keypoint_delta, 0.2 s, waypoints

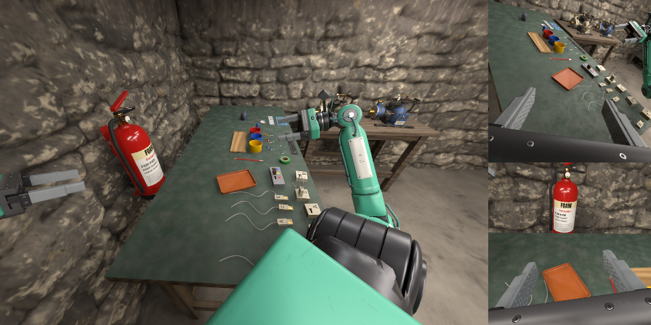R 136 262 547, -94 30 19, 11 -26 96, 86. L -393 261 275, 64 30 70, 76 -18 -62, 89. Camera 569, 0 60 80, 100 0 0

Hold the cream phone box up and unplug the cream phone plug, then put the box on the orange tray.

R537510489511518504507530491 L529504513486491524492515492
